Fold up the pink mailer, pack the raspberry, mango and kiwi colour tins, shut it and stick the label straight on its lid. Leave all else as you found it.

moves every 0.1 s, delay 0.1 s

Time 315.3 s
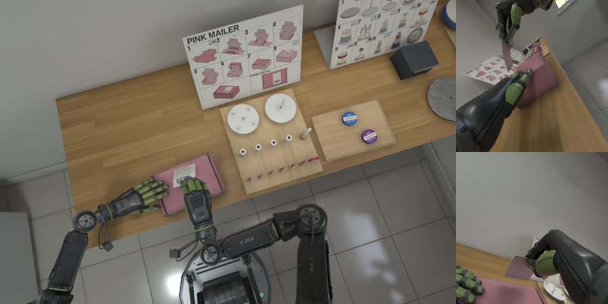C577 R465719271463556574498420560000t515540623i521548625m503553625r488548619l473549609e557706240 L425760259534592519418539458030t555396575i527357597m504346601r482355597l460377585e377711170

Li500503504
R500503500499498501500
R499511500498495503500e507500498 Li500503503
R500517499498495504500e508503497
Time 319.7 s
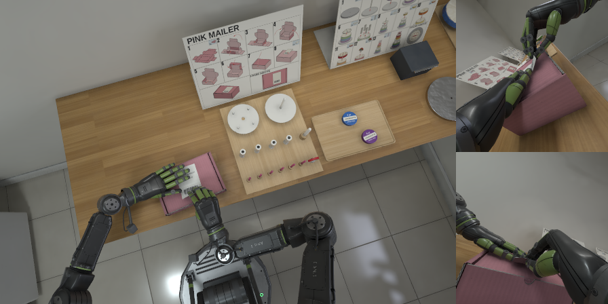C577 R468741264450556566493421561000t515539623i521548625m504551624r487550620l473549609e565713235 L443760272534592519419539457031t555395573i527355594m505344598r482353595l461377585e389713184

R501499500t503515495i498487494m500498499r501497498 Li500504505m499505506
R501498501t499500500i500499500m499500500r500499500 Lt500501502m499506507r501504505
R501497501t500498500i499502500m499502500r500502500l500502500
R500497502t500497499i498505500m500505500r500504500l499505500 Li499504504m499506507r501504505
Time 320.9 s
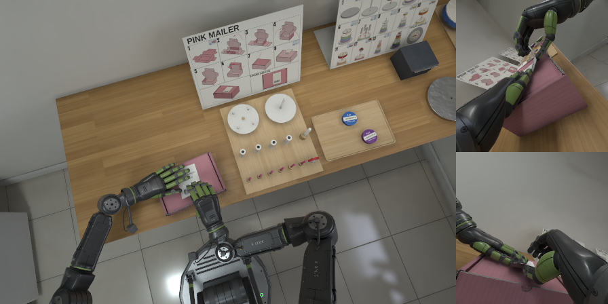C577 R468739266450556566494421561029t515523624i521568625m504566625r487566621l472568609e566712235 L443760272535592519419540457030t555396575i527356596m505345601r482355597l461377585e389714184

R506497487t500495500i500502500m500503500r500503500l500503500
R509496480t501498500e505500498 Li499504504
R512495478t502507500i500498500m500499500r500494500l500493500 Lt499500500m497508508r498505505
R514495480t502513498i500495499m500497499 Li498503503m496508509r497505506
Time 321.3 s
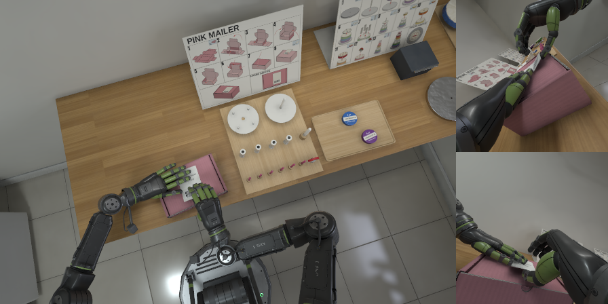C577 R471738262450555567494421561039t513516625i521570625m504570625r487571622l472573609e568712234 L444760272535592519418540459031t557397575i528356596m507346601r485355597l461377585e389714184

R517496485t503521496i500490498m501495499 Lt499499500i498505505m495508509r498505505
R520496490t504528492i499487496m501493498 Lm495510510r499498498
R521497496499499499500t502521493 Lt499499500i497507507m494510511r500496496
R519498500499499497500t502516493i500492497m500496498e519487498 Lt500500499m494511511r500496496
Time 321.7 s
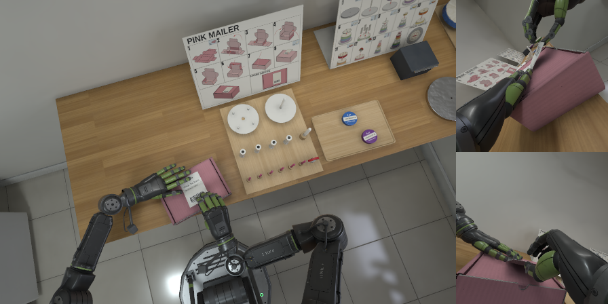C577 R478737256450556566493421561004t517541620i520558622m504564624r487564622l472566609e576710232 L444760272535592519418540458031t555396575i528355595m506345600r482358601l461377585e389714184

R515499504497499495500t501506497i500497499m500498499 L497508500497498504500t501500499
R511499508495498492500t500501500i500498500m500499500 Lt500499500i499505506r500499499
R508500512494498489500t500498502i500496500m500497501r500494500l500495500 Lm494511511
R505501515493497487500t500497502l500494500 Li499506506
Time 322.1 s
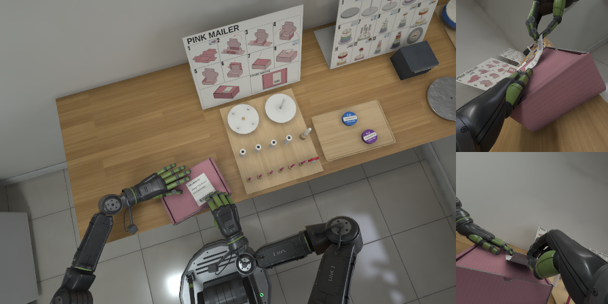C577 R484737258453562563486425565000t517546618i521557622m504562623r487564622l472566609e581705232 L444760272535592519418540458031t557396574i526356596m506345600r482356598l461377585e389714184

R503501516492497485500t500501500i500495499m500496500r500494500l500494500 Lt499499500i499506507m494512512
R502500516492497485500t500506499m500496500r500496500l500496500 Li500507507m495512512
R502501514492497487500t501507498i500496499 Li500507508
R502504512493498489500t501508497i500495499m500497499r500498500l501498500e498482507 Li501507507m495512512
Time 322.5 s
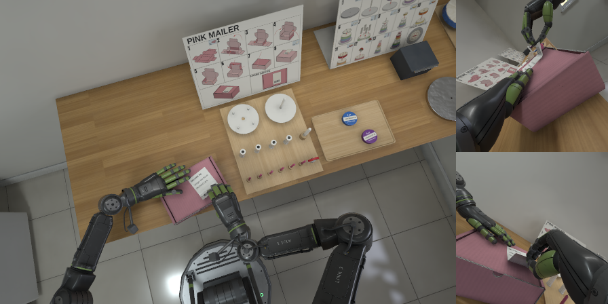C577 R486738266468579552467439572000t516543620i521554623m504558624r487557622l472558609e583694235 L444760272535592519419540458030t556396574i525356596m504346601r482355598l461377585e389714184

R502510508496499492500t501511495i499492498m500495498r501496498e497491505 Lt501501500m495512512
R503517506498500495500t499513494i499490496m500494497r501494498e498502501 Lm496513512
R505523503t498514494i499486494m500492497r501493497e498508499 Lt499500500
R504525502i499480491m500489495e497510499 Li502507508m496513512
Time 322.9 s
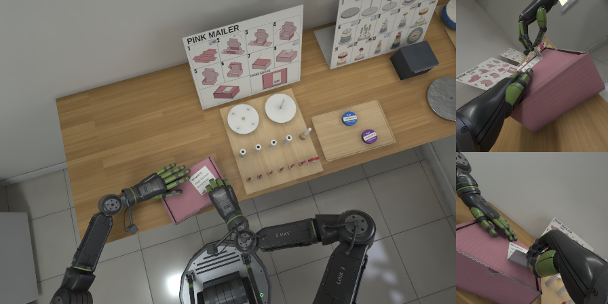C577 R486741268474584547459446574000t521553616i521559625m504559625r488553621l473557609e582692236 L444760272535592519419540458030t557397574i525357597m504346601r482355598l461377585e389714184

R503524502t498509496i498479491m501491496r500498499 Lm496512512
Rt497504499 Li503506507m496512512
R502518503 Li503506506
Li503505506
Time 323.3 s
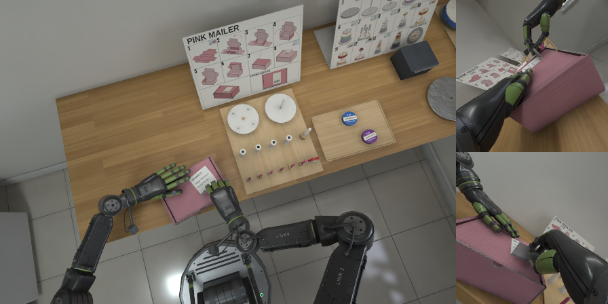C577 R486743267473583548460445573000t521561611i523565626m504550621r488550619l473556609e582694236 L444760272535592520419540457029t556396574i525357598m504347602r482355598l461377585e389713184

Li503505505m497512512
R503514504 L497505501i503507506
R504508503 L498497501i503510509
R504502503 L497493497497499504500i504504503m497511510
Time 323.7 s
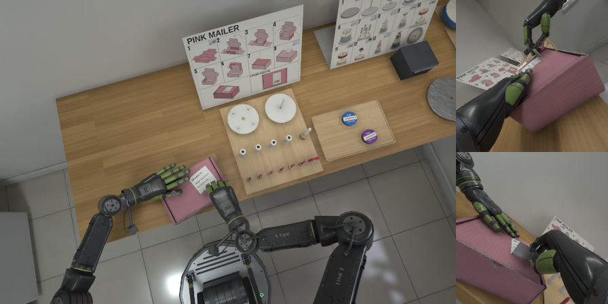C577 R486743267473584548460445573000t521561611i521565626m504549620r488550619l473556609e582693236 L444759272534592519419539457027t555396574i526360601m504349605r482355598l461377585e388712184

R503497503 L495491491497498503500i503501500m497511510
R503492501m500503502 L495493483498497502500i503498496m499508507e481490486
R503488498 L494495474499496501500i500496494m501505504
R503487495t498499501i500480493m500506503r500501501 L493497468499496501500i498493492m501503502
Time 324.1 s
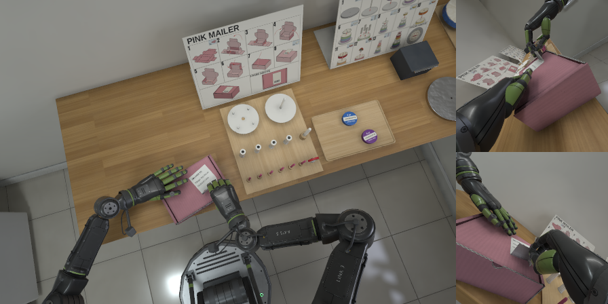C577 R487742269475585546459447575000t520560612i521564626m505547620r488550619l473556609e583692236 L443756269532593518419537454021t555396574i529364606m500356612r482355598l461377585e383710181

R503489494t498496503i500482494m500507503r500502501 L493498467500496501500m502500500
R503492496t498498502i499481493 L494499469500496500500i499495494m502499499
Rt499502499i498479492m500506502 L494499471499496500500i500496495m503495496
Rt499505497i498477491m500505502r500499500 L495502477499497500500m502492493
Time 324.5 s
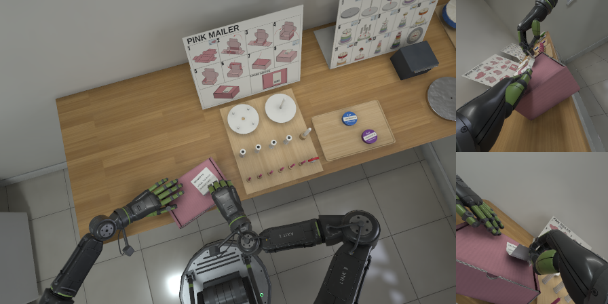C577 R489737267475585547460447575000t520559613i522564626m505547620r488552620l473556609e585690235 L439755254530593520423536448023t555396574i527360601m503357612r482355598l461377585e373707165

Rt500507495r500498499 L497506486m501492492
Rt500510494i497474490m500502502l500497500 L498510493
L499512497500500500500m500497496
Rt500511494 L500511498
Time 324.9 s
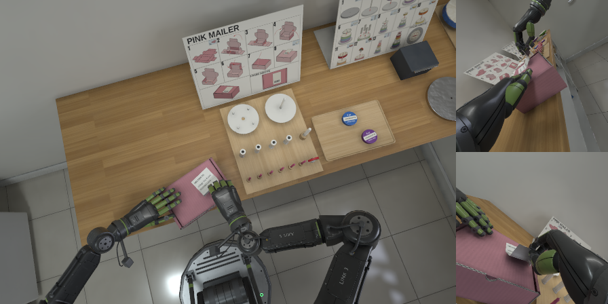C577 R489737267475585547460447575000t520558613i525562626m505547620r488550619l473555609e585690235 L438758249529593520424536446028t555396574i527359600m504347603r482355598l461377585e372708162

Rt501513493m500501502l500498500
Rt501513492i493475490 Li500499498
Rt501514491i493474490m500500501l500498500 Lm501502502
hold
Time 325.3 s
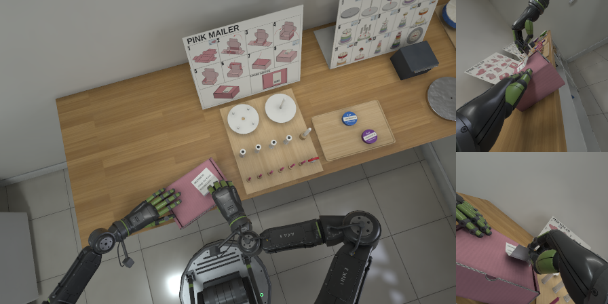C577 R489737267475585547460447575000t519558614i523562627m505548622r488550619l473552609e585690235 L438760249530593522424537446030t555396574i527356597m504345600r482354596l461377585e372710161

Rt504515490m500497498 Li500500498m501502503r501502502
R500498499t505510495i500477492m500498499r500501501e499496502 Li500503502m500503503
R499493500502500503500t505507497i501479493m501500500 Li500500498m500503504
R497488502505500507500 Li500500497r501502503
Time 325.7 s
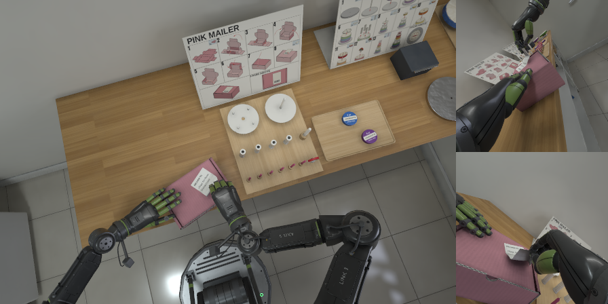C577 R488737267474584547460446574000t517559615i520563627m504548623r488551620l473551609e584689235 L438760249531593522424538446030t555396574i527357598m504346601r482354596l461377585e372710161

R496487502505500508500t505507496 Li500499496m500503503
R496487502505500507500 Lm500503503r500503503
R495486502504500505500
R494484502503500504500 Li500499500m501504505
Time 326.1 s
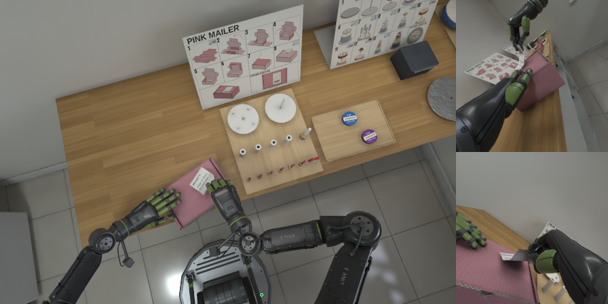C577 R486731268466578553466437570000t519558615i523562627m505549623r488551620l473551609e585691235 L438760249530593522424537446031t555396574i527356594m504345600r482354596l461377585e372710161

R493483502502500503500t504508494r500499500 Li500499501r500503504
R493483502e493492506 Li500500502m501505506
R491485501502502501500 Li500502503r500504504
R490488499503504502500t505509495r500499500
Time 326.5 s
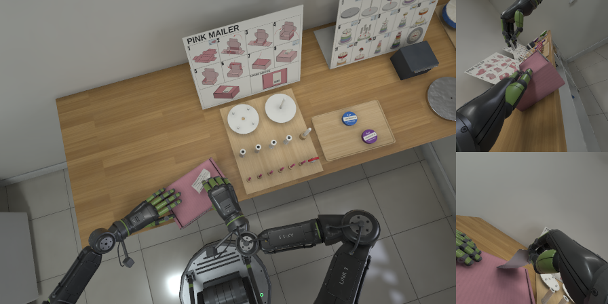C577 R483725270463575555468435569000t519558615i523562627m505549623r488550620l473551609e583689236 L438760249530593522424537446031t555396574i527355595m504345600r482354596l461377585e372710161

R489491496504508504500 Lm500506506r500504504
R488494493505511506500 L500503498r500504505
R486497491507513507500t506512492i497479492r500499500 Lr500504505
R486499490508514507500t506515490i496477491m500498499r500498499
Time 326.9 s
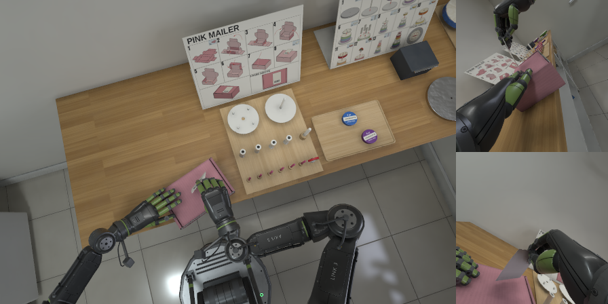C577 R478721268466568565483428567000t519558615i523562627m505549623r488549620l473551609e569697241 L438760249531593522424538447030t555396574i527356596m504346601r482355597l461377585e372710161

R485499489508515508500t507517487i496474490m500497498 Lm501505506
R486499490507514508500t508518486i497474489r500498499 Lm501506506
R492499493504508504500 Li500501501r501504504
R498499497502503501500t507519486i495472489m500498500l500499500
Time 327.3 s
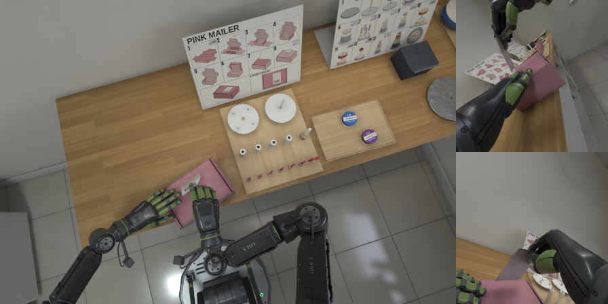C577 R472720265473558577502421561000t519558615i524562627m505547622r488547619l473551609e555705241 L438760249531593522424538447030t555396574i527356596m504346601r482355597l461377585e372710161

Rt505520485i491471488m500497499 Lm500506507
R502499500500500500500 Li500501502
R501500500t509521484i495472488l500499500
R497505503499504501500m500500501e495512495 Li500501501
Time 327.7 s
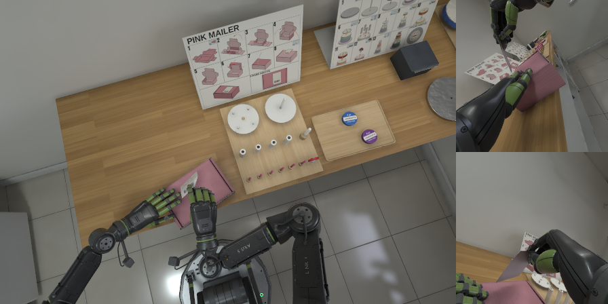C577 R472720264474557578505420560000t517558615i523561628m505544621r488547619l473550609e553707241 L438760249531593522424538447030t555396574i527357597m504346602r483355597l461377585e372710161

R494510506498508502500e487523490 Li500499500r500504504
R494512505498508503500t510520485e486523489
R497512503499506502500e490518490 Li500500501r500504505
R502512499500504501500e498517489
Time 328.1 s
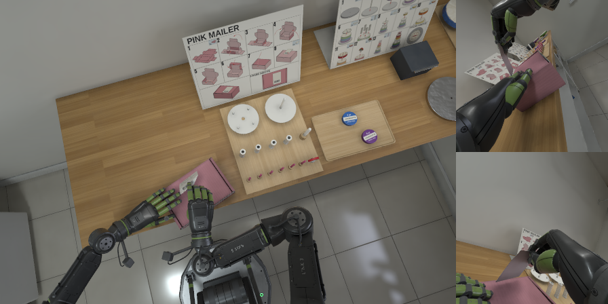C577 R470724266480558579512421561000t517559615i522562628m504545622r488547619l472550609e549714238 L438760249531593522424538447030t555396574i527356596m504346602r483355597l461377585e372710161

R506511495e505518487 Li500501500
R508511493e508518486 Li500500499
R508510492m500501500e510518485 Li500499499r500504504
R508511492e510517485 Li500500501
